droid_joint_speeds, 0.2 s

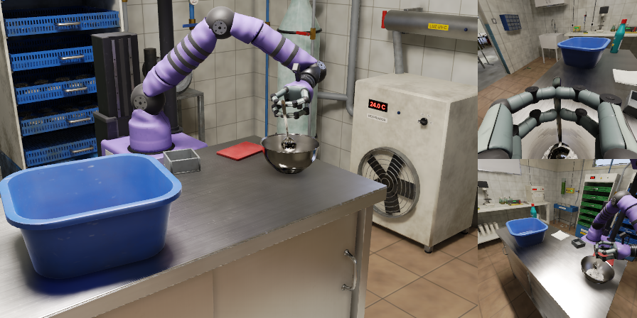R joints -33 40 19 87 -72 105 -135, 548 176 193, 40 -87 -29, -91 -41 -3, 0, tips 18 -8 128, 18 5 127, -18 11 131, -18 -9 130. Torso joints 512. Camera 1690 -854 619, -75 57 -35, 61 79 -1

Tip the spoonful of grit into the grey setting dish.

[0.45, -0.47, 0.18, 0.10, 0.42, -0.52, -0.24, 1.00, 0.000, 0.000, 0.000, 0.000, 0.000, 0.000, 0.000, 0.000, 0.000, 0.000, 0.000, 0.000, 0.000]
